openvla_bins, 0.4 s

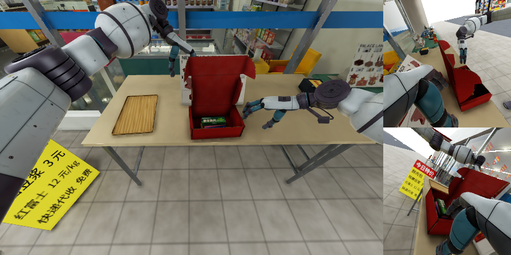R 304 -33 604, -28 54 79, -87 -49 3, 85, tips 22 5 154, 30 111 155, 6 111 154. L -40 -268 631, -3 88 48, -99 2 -11, 85, tips 21 -5 153, 30 -111 155, 6 -111 154. Base. Head 0 48. Camera 1344, 0 -67 -74

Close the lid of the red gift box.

128 128 128 128 128 128 182 128 128 128 128 128 128 128 128 128 202 126 128 128 129 129 182 128 128 128 128 128 128 128 128 128 128 128 128 128 128
